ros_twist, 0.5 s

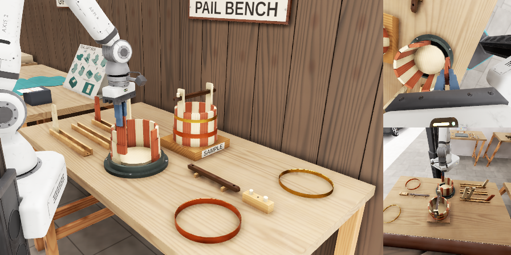R 256 -285 186, -1 0 -100, -84 54 1, 9. Base. Camera -790 -354 547, 93 -14 -35, -15 -99 1

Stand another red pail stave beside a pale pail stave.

twist: {linear: {x: 0.000, y: 0.000, z: -0.037}, angular: {x: 0.00, y: 0.00, z: 0.00}}
gripper: {position: 0.000}
cmd_vel: {linear: {x: 0.000, y: 0.000}, angular: {z: 0.000}}
